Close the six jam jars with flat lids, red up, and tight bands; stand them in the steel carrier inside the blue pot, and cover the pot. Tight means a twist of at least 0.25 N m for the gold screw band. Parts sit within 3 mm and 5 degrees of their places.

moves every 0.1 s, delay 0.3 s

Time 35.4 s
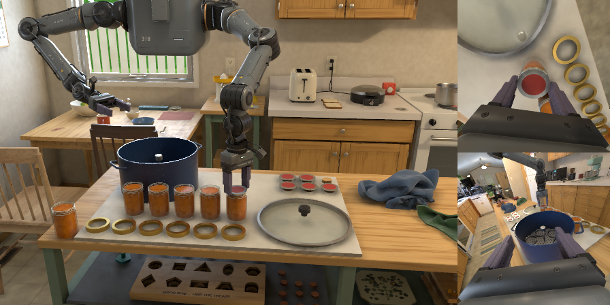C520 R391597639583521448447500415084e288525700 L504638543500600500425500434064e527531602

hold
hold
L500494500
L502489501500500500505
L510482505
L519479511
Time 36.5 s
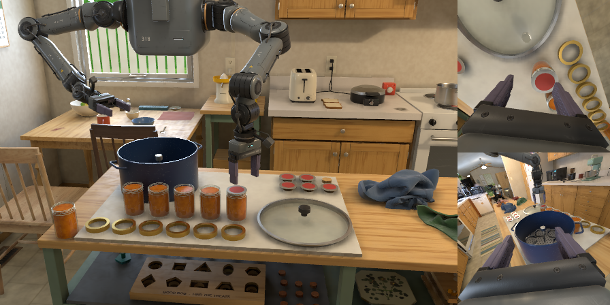C520 R391597639583521448447500415084e288525700 L513629548500600500425500434080e539526607

L552505531
L552510530
L553515530
L553518530
L552519530
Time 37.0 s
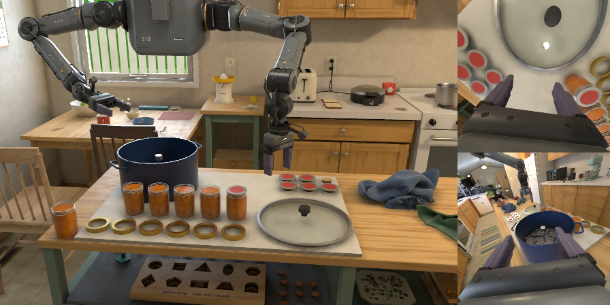C520 R391597639583521448447500415084e288525700 L544630566500600500425500434080e562522628

L552519529499500500500
L552520529
L549520528
L542519525
L531516518
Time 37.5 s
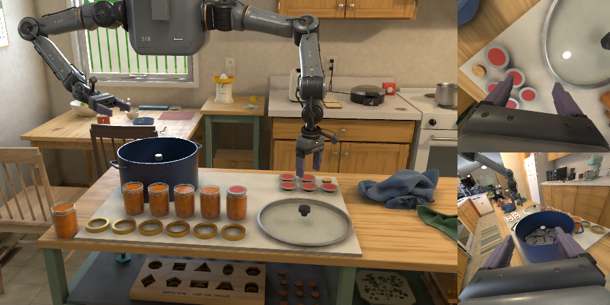C520 R391597639583521448447500415084e288525700 L570640581500600500425500434080e569522639

L519512510
L507507504
L502503501
hold
hold
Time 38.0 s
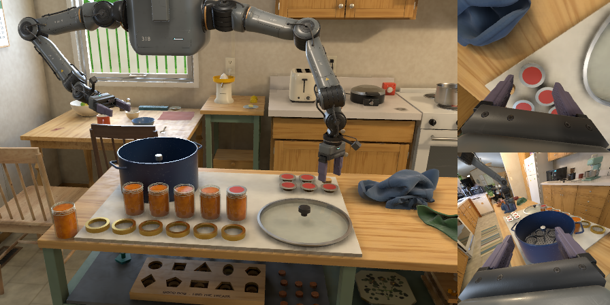C520 R391597639583521448447500415084e288525700 L590649593500600500425500434080e570526643

hold
L499504500
L500509500e496503493
L500514500
L500516499
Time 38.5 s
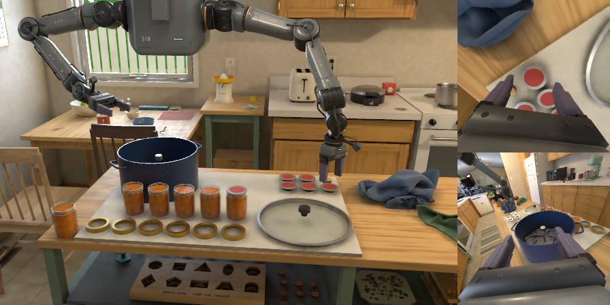C520 R391597639583521448447500415084e288525700 L591650594500600500425500434080e569527642

L500515501
L500510501
L500506500
L500503500
hold
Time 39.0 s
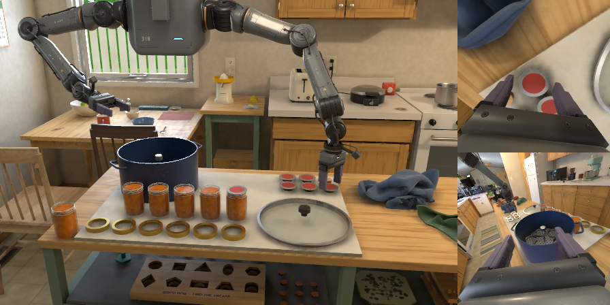C520 R391597639583521448447500415084e288525700 L591658594500600500425500434080e566531638

L500500500
hold
L500500500500500500474
hold
L500501500
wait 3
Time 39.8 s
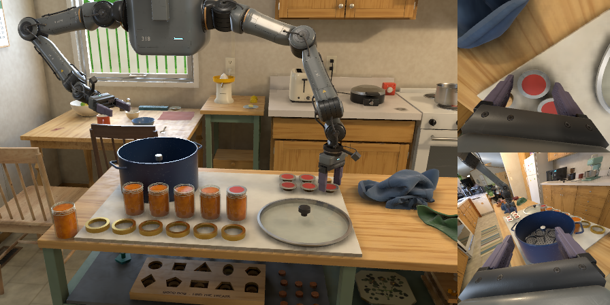C520 R391597639583521448447500415084e288525700 L591659594500600500425500434080e566532638

hold
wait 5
L500496500
L498490499
L491478496
L482467492
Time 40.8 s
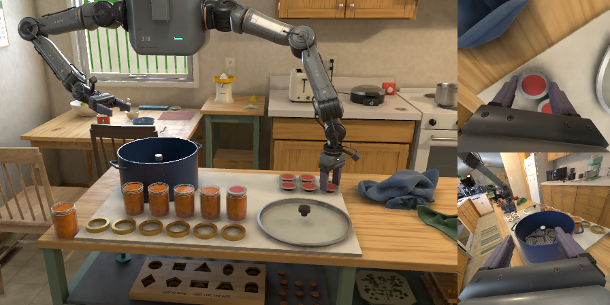C520 R391597639583521448447500415084e288525700 L591659594500600500425500434064e566532638

L470460486
L459460482
L452463479501500500500
L450469478
L447480477
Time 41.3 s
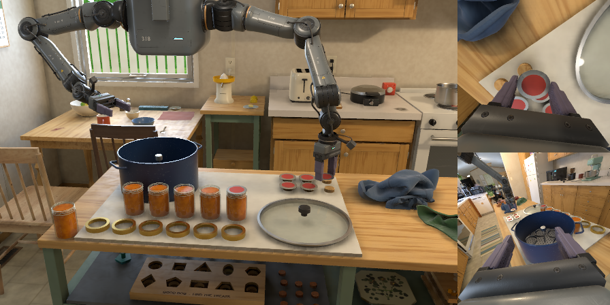C520 R391597639583521448447500415084e288525700 L581643589500600499425500434064e571521643

L445491476
L444497475e482503469
L445499475e479503467
L446500476
L445501477
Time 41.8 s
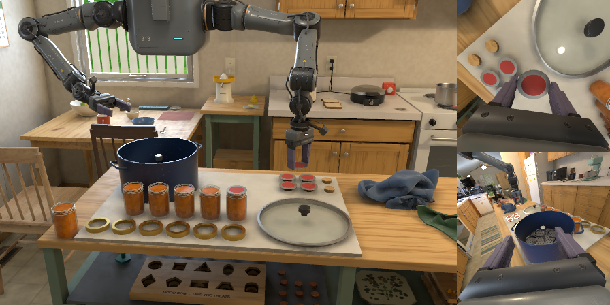C520 R391597639583521448447500415084e288525700 L555631577501600500425500434064e568520637

L445500476
L445500476
L445500476
L445500476
L446500476
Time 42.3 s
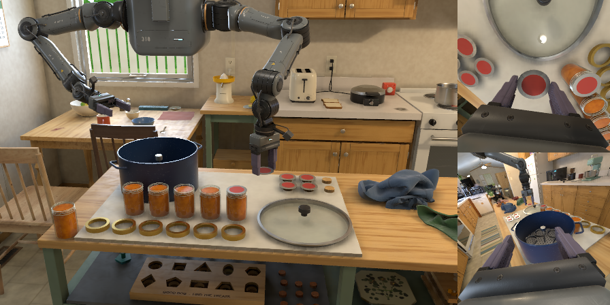C520 R391597639583521448447500415084e288525700 L524631564501600500425501434064e554523619

L447500477e454503474
L454500480
L464500483
L479506491
L490510496
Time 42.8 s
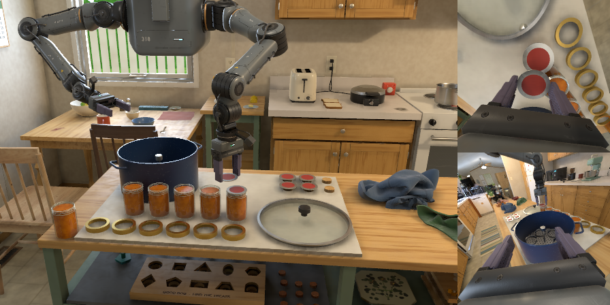C520 R391597639583521448447500415084e288525700 L492631549500600500425500434064e527527601

L497508498
hold
L501501500
hold
hold
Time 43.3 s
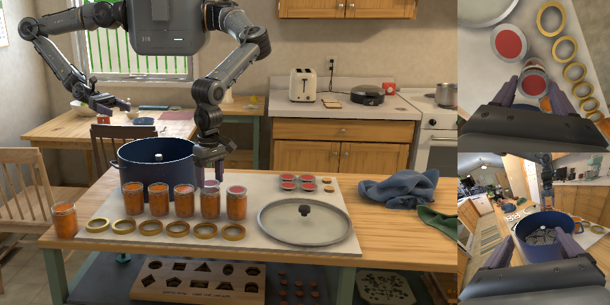C520 R391597639583521448447500415084e288525700 L483634545500600500425500434064e519530598

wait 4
L501500500
hold
hold
hold
L499503500
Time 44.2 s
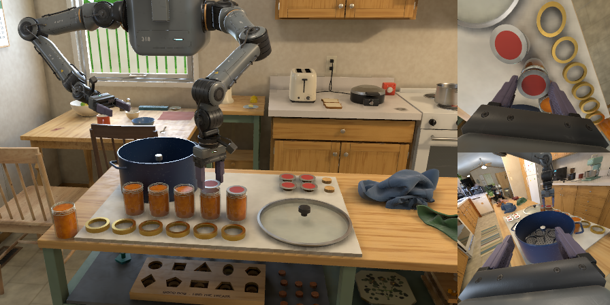C520 R391597639583521448447500415084e288525700 L484634545500600500425500434064e520530598

L499506500
L500508500
L500507500
L500505500500500501500
L499503499
hold
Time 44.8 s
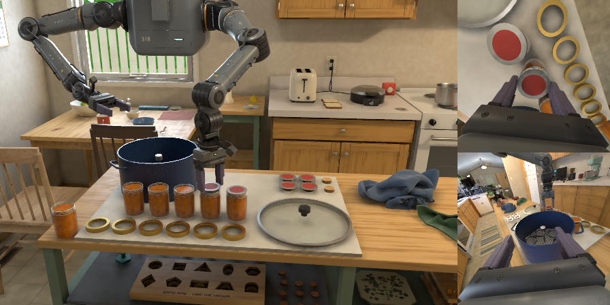C520 R391597639583521448447500415084e288525700 L484637545501600500425501434064e519531599

L500501500
hold
hold
L500501500500500500511
hold
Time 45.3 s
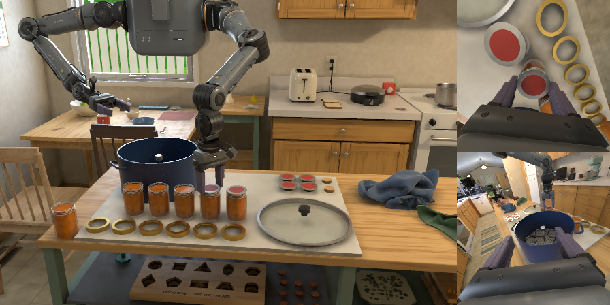C520 R391597639583521448447500415084e288525700 L483638545499600500425499434064e518532599

hold
hold
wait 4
L500494500
L501489502500500500505
L509485506
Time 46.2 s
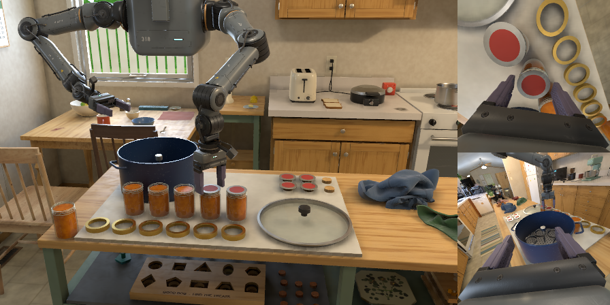C520 R391597639583521448447500415084e288525700 L483638545499600500425500434075e518532599

L518485513
L531490523
L541497531
L547500536
L548500537
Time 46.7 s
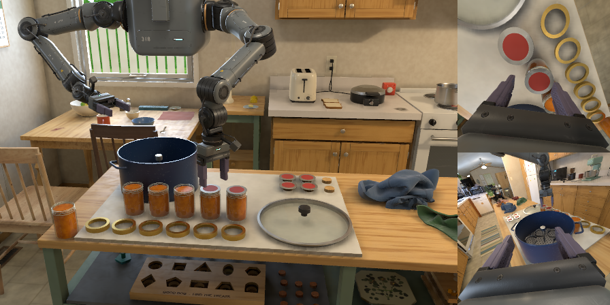C520 R391597639583521448447500415084e288525700 L487632548500600500425500434077e526529601

L548501537501500499500
L548502537e537490533
L548504536
L549507537
L549511538
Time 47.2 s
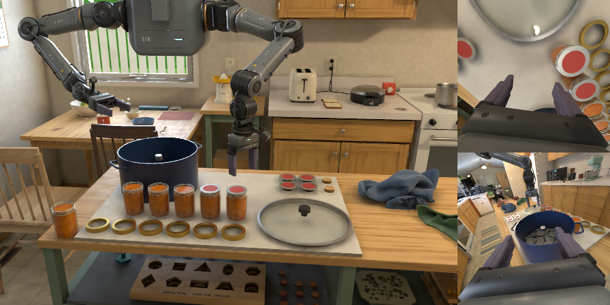C520 R391597639583521448447500415084e288525700 L512631567500600500425500434080e552525617

L548514537
L548516536
L548517536
L548517537
L548516536
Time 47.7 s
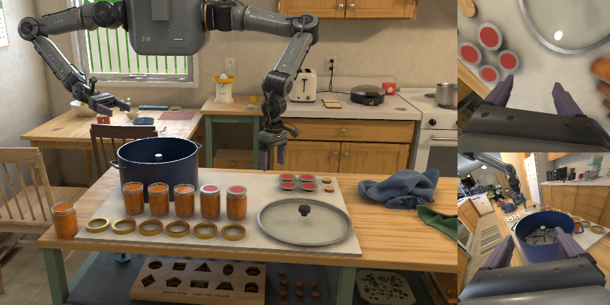C520 R391597639583521448447500415084e288525700 L539636588500600500425501434080e568521638

L546516534
L541515531
L529513522
L518510514
L508506506
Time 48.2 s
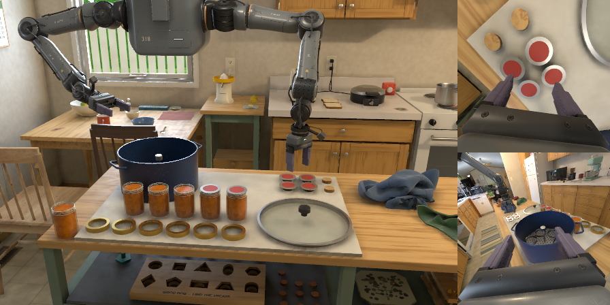C520 R391597639583521448447500415084e288525700 L567646610500600501425501434080e576518657

L502503502
hold
hold
L500500500
hold
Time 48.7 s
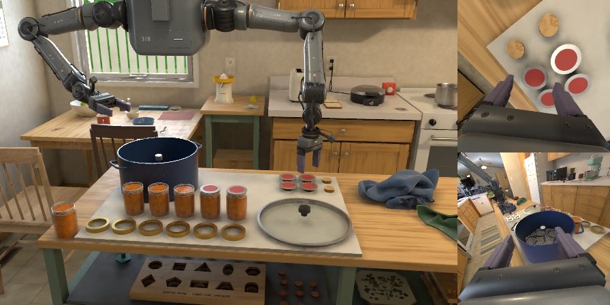C520 R391597639583521448447500415084e288525700 L574650616500600500425501434080e576518658

hold
L499504499
L499509499
L499514500
L500516500
L499514500499500500500
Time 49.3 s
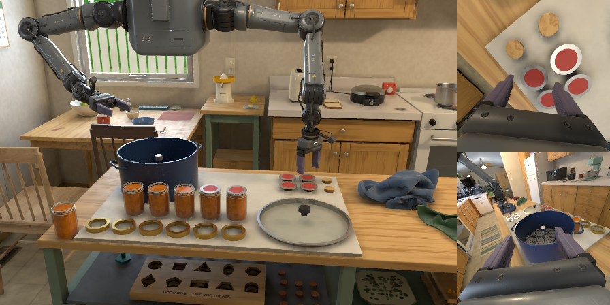C520 R391597639583521448447500415084e288525700 L574651615500600501425501434080e576519657

L500510500
L501506500
hold
L500501500
L500500500500500500474
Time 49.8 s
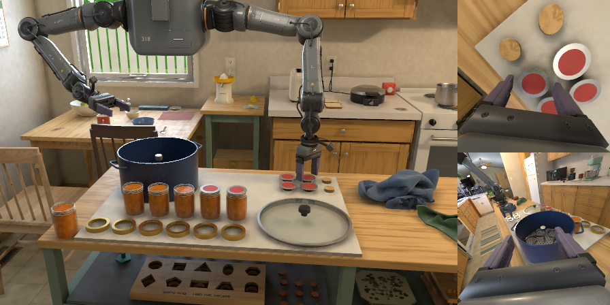C520 R391597639583521448447500415084e288525700 L574658615500600500425500434080e574523653

L499500500
hold
L500501499
hold
hold
L500501500500500500490
